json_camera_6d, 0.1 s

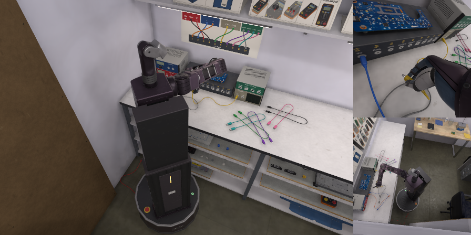R 120 -204 1810, -28 52 81, 96 8 28, 7, tips 13 30 105, 17 50 106, 2 48 106, -11 42 103, -23 44 92. Base. Camera 2125, -3 -65 -76
{"arm": {"position": [0.120, -0.204, 1.810], "rotation": [-0.079, -0.850, 0.520, 0.958, 0.079, 0.275], "gripper": 0.007, "thumb": [0.013, 0.030, 0.105], "index": [0.017, 0.050, 0.106], "middle": [0.002, 0.048, 0.106], "ring": [-0.011, 0.042, 0.103], "little": [-0.023, 0.044, 0.092]}, "base": [0.000, 0.000, 0.000]}

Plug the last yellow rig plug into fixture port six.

{"arm": {"position": [0.165, -0.194, 1.809], "rotation": [0.283, -0.820, 0.497, 0.900, 0.407, 0.159], "gripper": 0.000, "thumb": [0.016, 0.056, 0.093], "index": [0.017, 0.036, 0.100], "middle": [0.003, 0.039, 0.102], "ring": [-0.011, 0.042, 0.102], "little": [-0.023, 0.045, 0.092]}, "base": [0.000, 0.000, 0.000]}
